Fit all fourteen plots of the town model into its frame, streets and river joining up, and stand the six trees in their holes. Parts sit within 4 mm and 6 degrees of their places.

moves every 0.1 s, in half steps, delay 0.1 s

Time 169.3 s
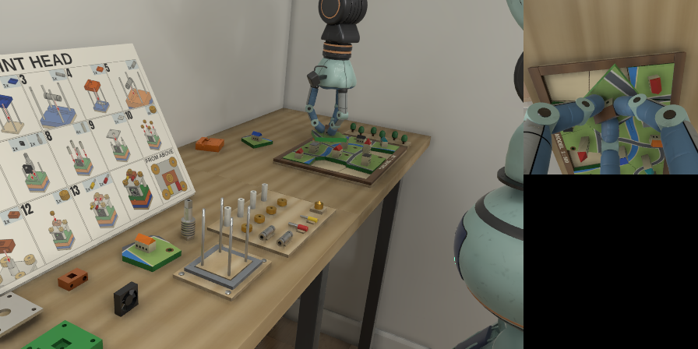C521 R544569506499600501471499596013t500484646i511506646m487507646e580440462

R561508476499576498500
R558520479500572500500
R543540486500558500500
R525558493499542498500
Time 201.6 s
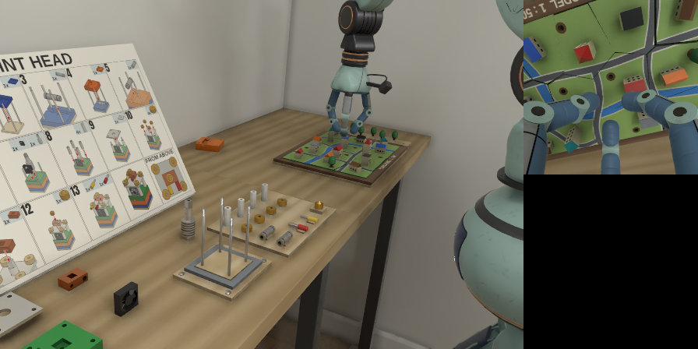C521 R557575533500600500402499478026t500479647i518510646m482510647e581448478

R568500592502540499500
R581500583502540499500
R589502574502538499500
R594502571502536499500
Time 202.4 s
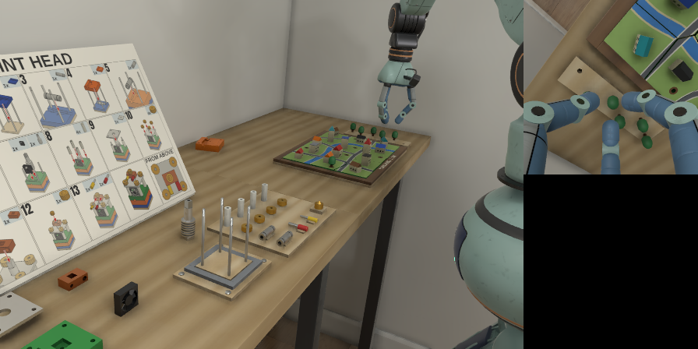C521 R594576568500600499405500531026t500479647i518510646m482510647e596459498

R521528516502504499500
R507518505502502499500
hold
hold
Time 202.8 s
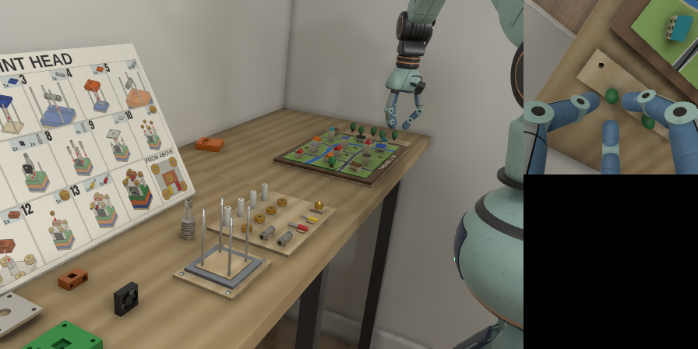C521 R598580571500600500406500535026t500479647i518510646m482510647e600464503

hold
R497516500
R497530500
R499532498
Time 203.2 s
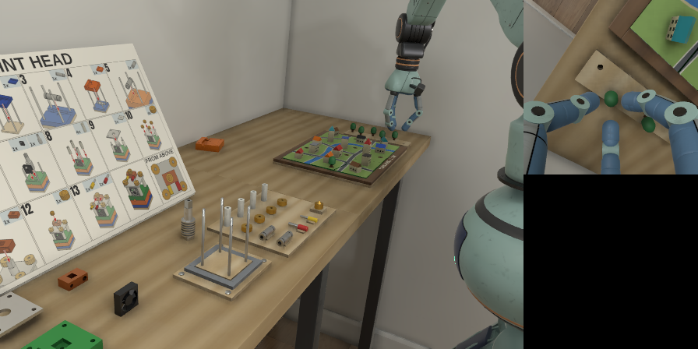C521 R598583571500600500406500535026t500479647i518510646m482510647e599465504

R499526498
R500514500
hold
hold
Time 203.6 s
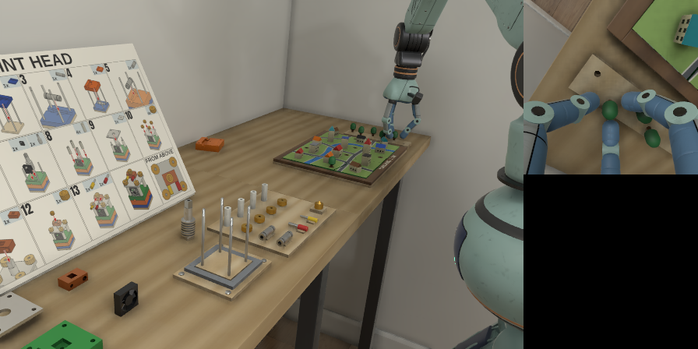C521 R598587571500600500406500535026t500479647i518510646m482510647e599467505

Rt500505500i496498500m504498500
hold
Rt500505500i496498500m504497500
Rt500505500i496498500m505497500
Rt500505500i496498500
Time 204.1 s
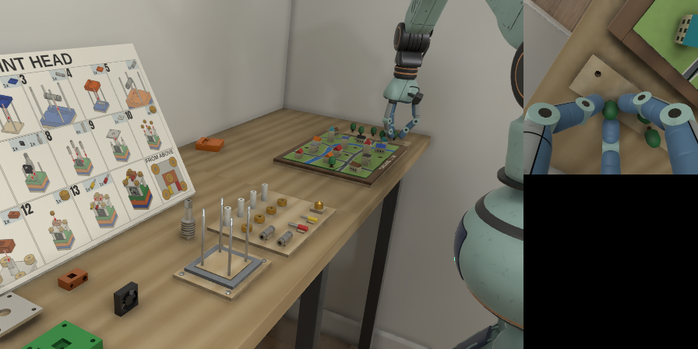C521 R598587571500600500406500535015t500485647i514508647m486508647e599467505

Rt500505500i496497500m505497500
Rt500502499i497498498m504498498
Rt500505497i493496495m508496495
R500500500
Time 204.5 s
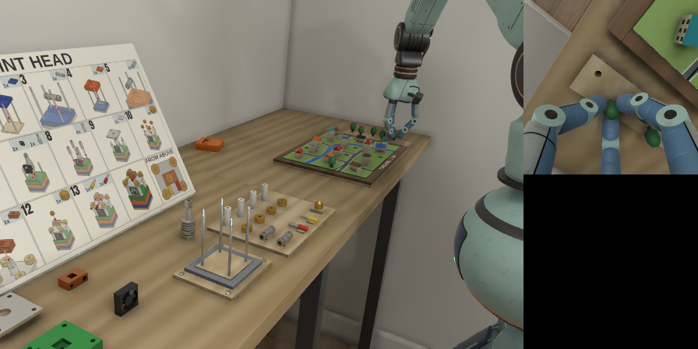C521 R598587571500600500406500535012t500486647i513507647m488507647e599467505

R500486500i493496496m507496496
R497468500
R485450491500496500500
R466440481500492500500
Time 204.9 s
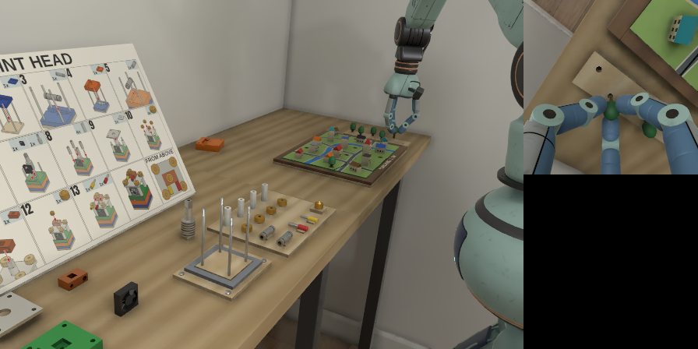C521 R597580570500600500406500534011t500487647i513507646m488507646e599463502

R434456464500484500500
R404480446500478500500
R391494442500474500500
R389498441500472500500
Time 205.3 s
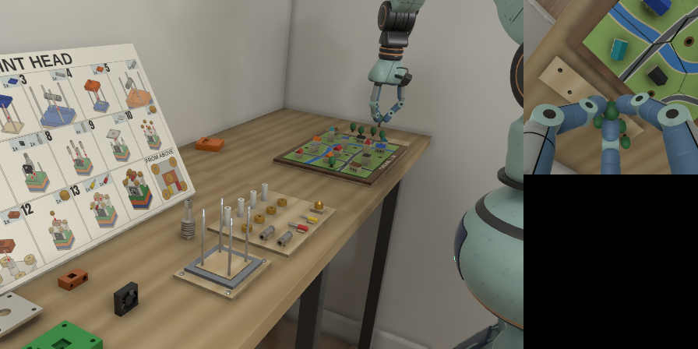C521 R578574560500600501402500519011t500487647i513507646m488507646e590457493

R391500439498472501500
R391500439498470501500
R392500441498472501500
R393500442498474501500
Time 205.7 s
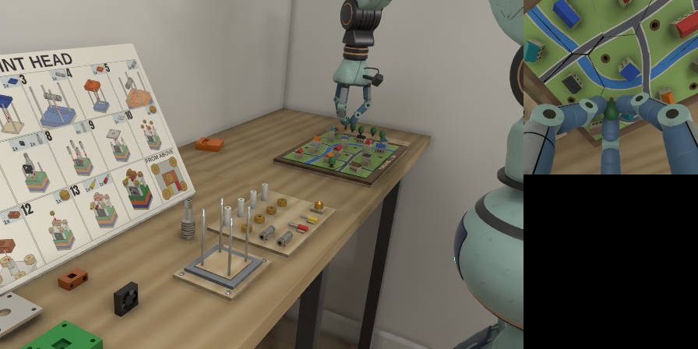C521 R557574548501600500400501499011t500487647i513507646m488507646e582455488

R399504443500478500500
R413510450500484500500
R442522467500490503500
R474532487t500505497i494497497
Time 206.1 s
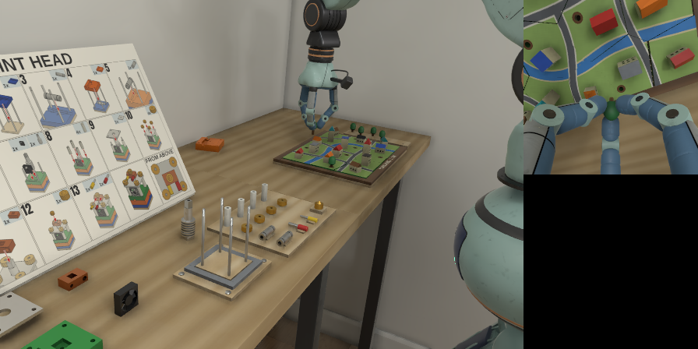C521 R535577537500600501401501484011t500487647i513507646m488507646e571457482

R493522498498498501500
hold
hold
hold
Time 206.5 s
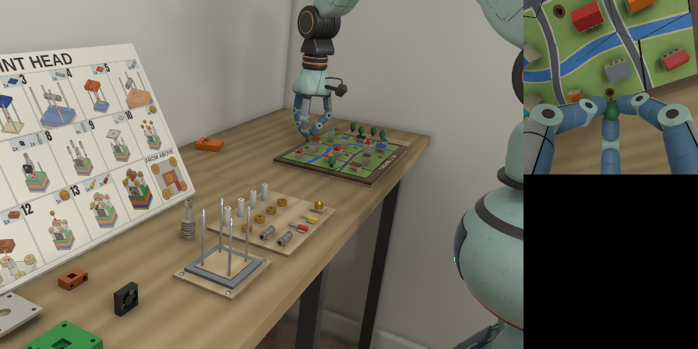C521 R534580536500600500401500483011t500487646i513507646m488507646e570458483

hold
R500504500
R501508502
R501510502
R500512503500498500500
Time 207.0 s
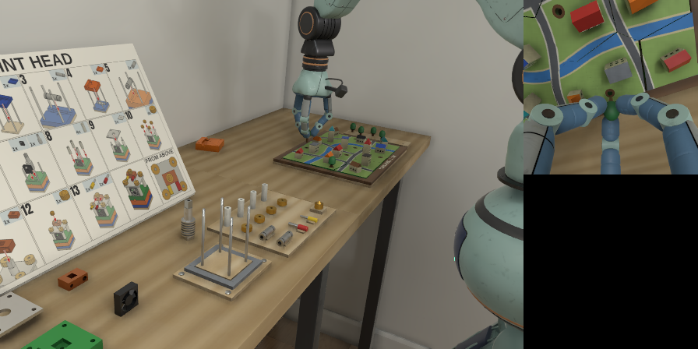C521 R534581536500600500401500483011t500487646i513507646m488507646e570459484

R500512503
R500512500
R500510500
R500508500
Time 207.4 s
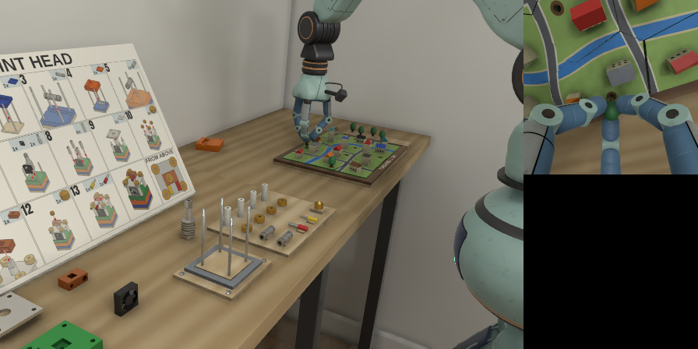C521 R534583537500600500402500482011t500487646i513507646m488507646e569460485

R500508500
R500510500
R500510500
R500508500
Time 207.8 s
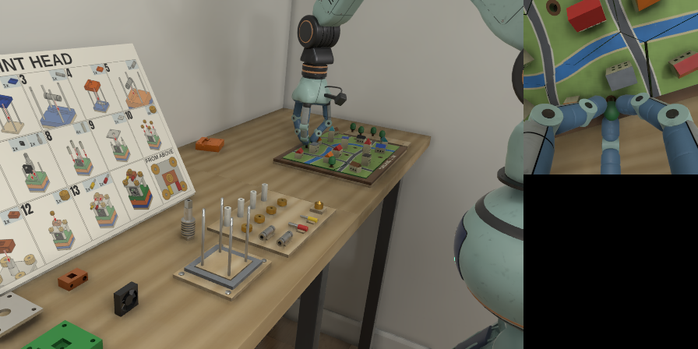C521 R534585537500600500402500482011t500487646i513507646m488507646e569461485

R500508500
hold
R500500500
hold
hold
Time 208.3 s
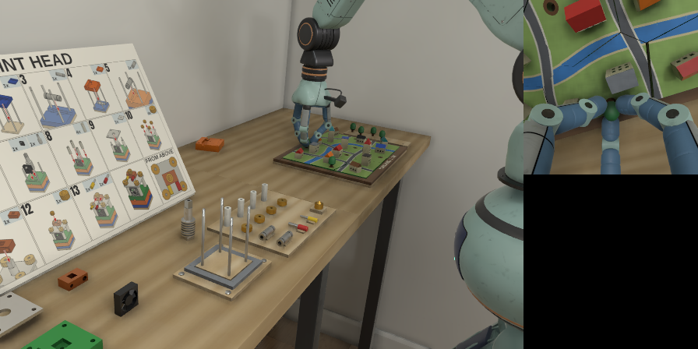C521 R534586537500600500402500482011t500487646i513507646m488507646e568462485

hold
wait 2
Rt500504498i495498498m506496497
Rt500502499i498499499m502498499
Rt500499500i501500500m499500500
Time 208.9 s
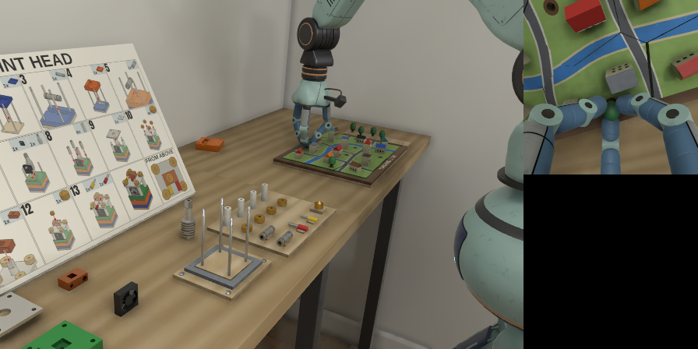C521 R534586537500600500402500482012t500487646i513507646m488507646e568462485

Rt500497500i502501500m498502500
Rt500495500i504502500m496503500
Rt500494500i505503500m495504500
Ri503502500m496502500
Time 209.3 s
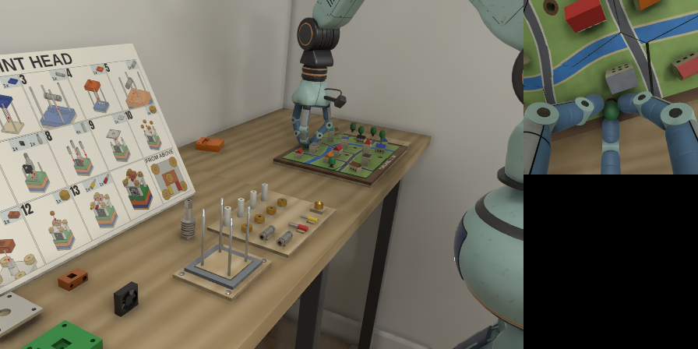C521 R534586537500600500402500482021t500482646i516509646m484509646e568462486

hold
R500498500
R500484500
R501468502
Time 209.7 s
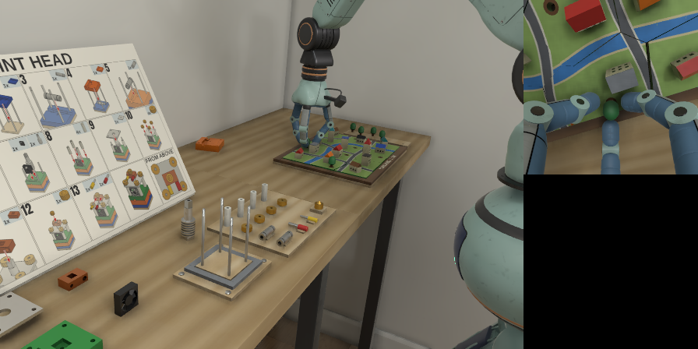C521 R534585537500600500402500482025t500479646i518510646m482510647e569461485

R521456514
R548452530
R578466548500504500500
R596486561500508500500
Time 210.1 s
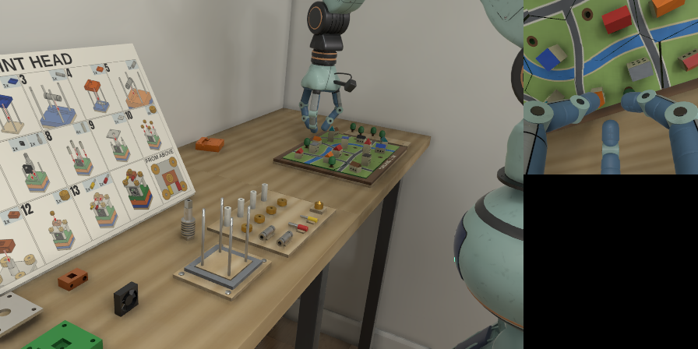C521 R541576541500600500402500483025t500479646i518510646m482510647e573457484

R596500561500522500500
R588502554500540500500
R583500551500554497500
R580500551500560497500
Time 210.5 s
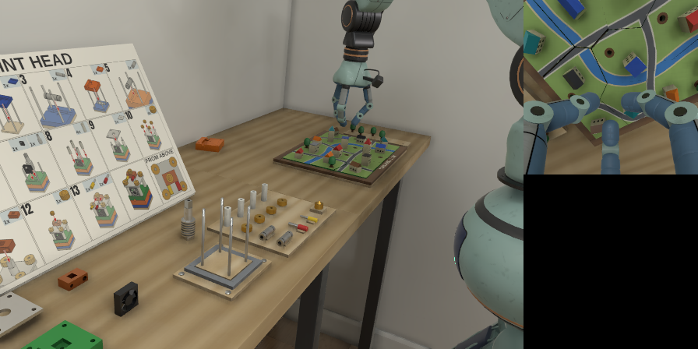C521 R565575555500600500401500511025t500479646i518510646m482510647e584457491

R578500548500560500500
R578500548500560500500
R575502547502552499500
R571508545502546499500
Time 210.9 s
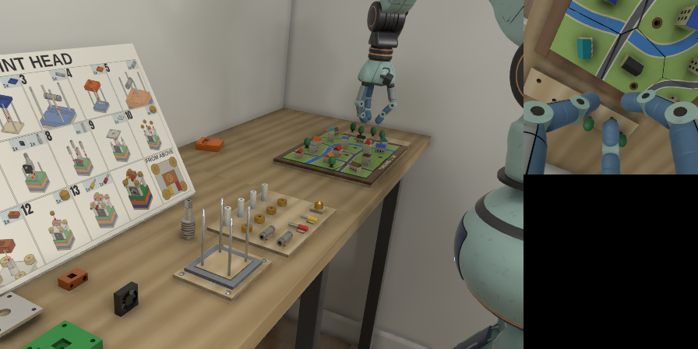C521 R580575564499600500413500548025t500479646i518510646m482510647e590459496

R552518532500532500500
R527526517500516500500
R511520507
hold
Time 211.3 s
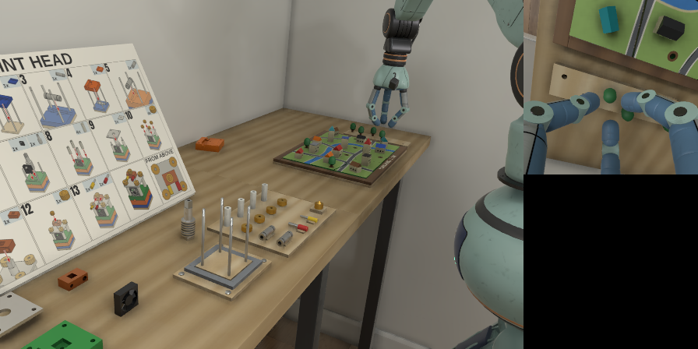C521 R589580570499600500424500565025t500479646i518510646m482510647e596464502

hold
R497516500
R497532500
R497534500
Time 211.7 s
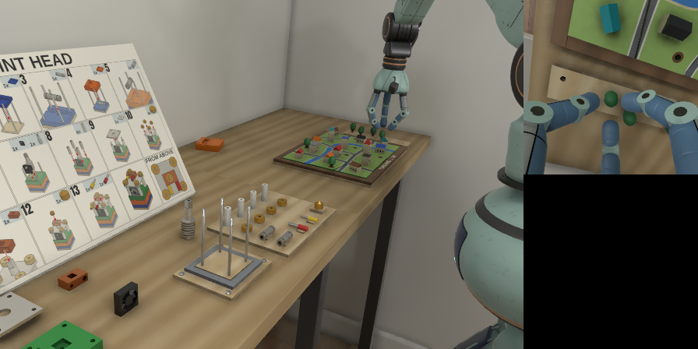C521 R589583570500600500424500565025t500479646i518510646m482510647e595466503

R500528500
R502514499
hold
R500500500
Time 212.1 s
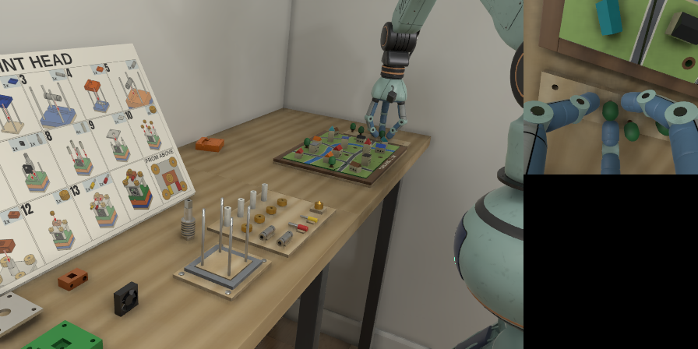C521 R589587570500600500424500565025t500479646i518510646m482510647e595468504

hold
Rt500504500i497498500m504498500
hold
Rt500504500m504498500
Rt500504501i497498501m504498500
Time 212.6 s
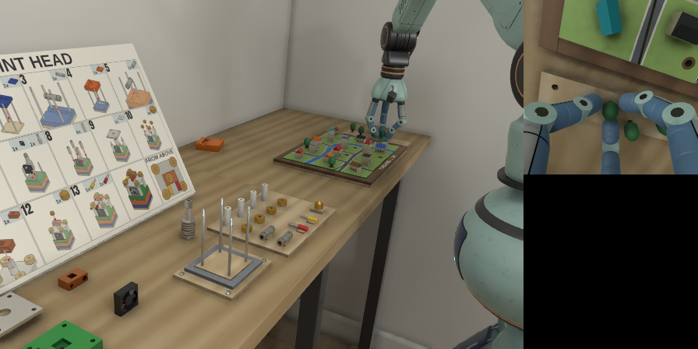C521 R589587570500600500424500565018t500483646i515508646m485508647e595468504

Rt500504501i497498501m504498500
Rt500504500i496498500m504497500
Rt500501499i499500499m501499499
Rt500504498i495497497m505497497
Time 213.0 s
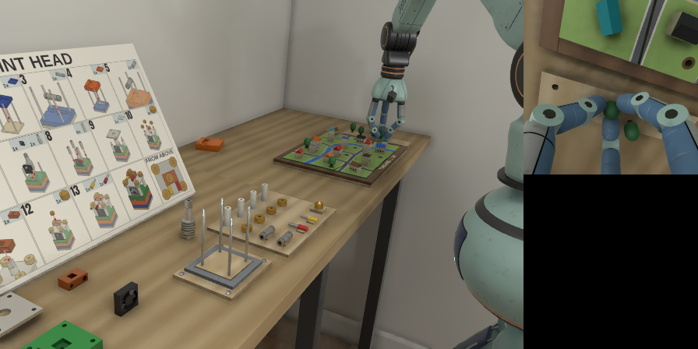C521 R589587570500600500424500565013t500486647i513508647m488507647e595468504

R500498500t500506497i492496496m508496496
R500486500
R499472498500498500500
R494454492500492500500i493496497
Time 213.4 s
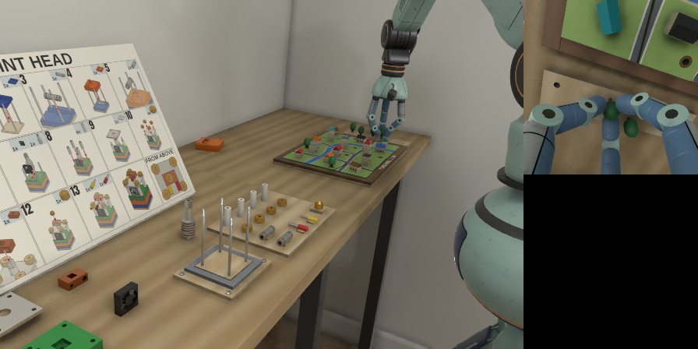C521 R589584570500600500424500564012t500486646i513507646m488507647e595466503

R486444480500482500500
R469456456500466500500m507496496
R451474434499452498500
R445490426499446498500
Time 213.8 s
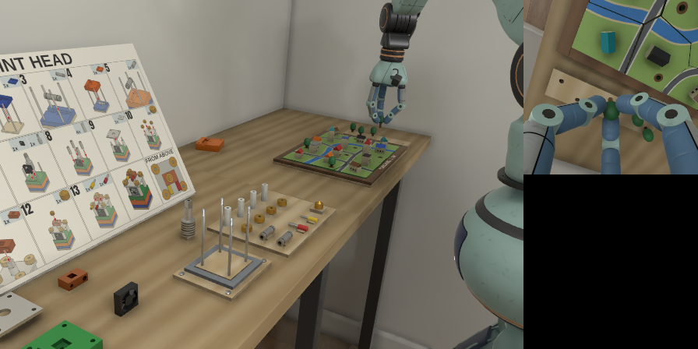C521 R584575563500600501413500549011t500486646i513507647m488507647e594459497

R448498427500442500500
R449500428500440500500
R449500428500438500500
R446500428498440501500
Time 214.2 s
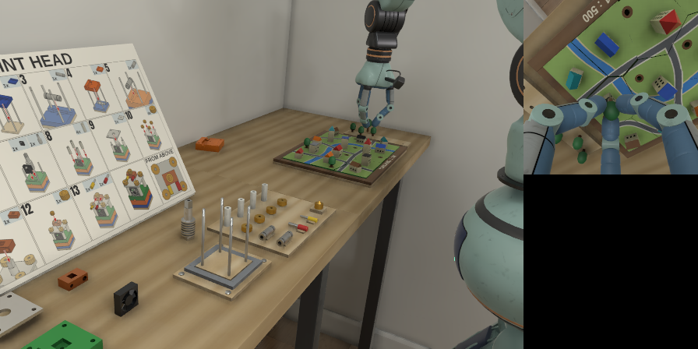C521 R571575545500600501400500499011t500486646i513507647m489507646e587451485

R446500428497444500500
R448506427497450500500
R453512433498460501500
R470522457500476500500
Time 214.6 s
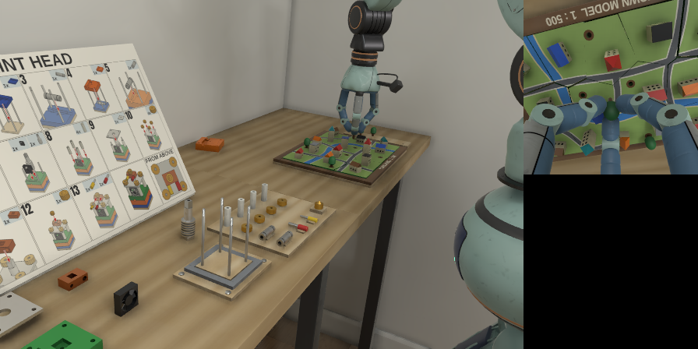C521 R560575531501600500406501466011t500486646i513507647m489507646e583448479

R486530483500490500500
R496522495
hold
hold
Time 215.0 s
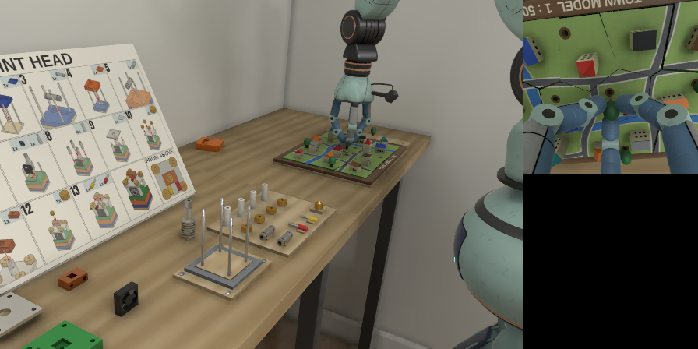C521 R557580527501600500409501458011t500486646i513507647m489507646e580449478

hold
R501498504494500502500
R502498506490500503500
hold
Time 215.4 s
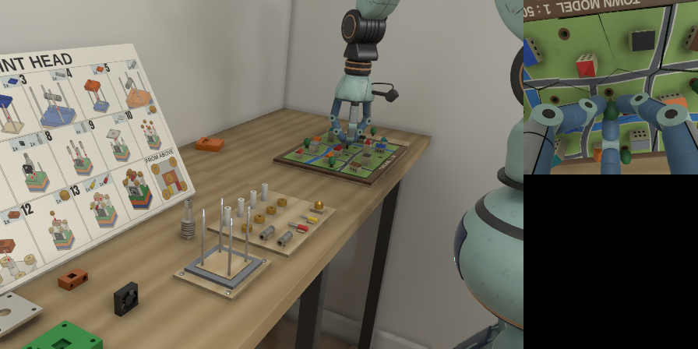C521 R558580527499600496409498458011t500486646i513507647m489507646e580450480

R501500502497500500500
hold
hold
hold
R500504500
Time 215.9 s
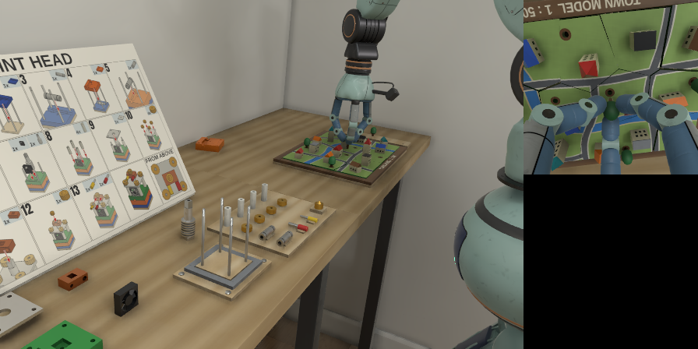C521 R558580528499600495409497458011t500486646i513507647m489507646e580450480

R499510498
R499512498
R499512498
R500510500
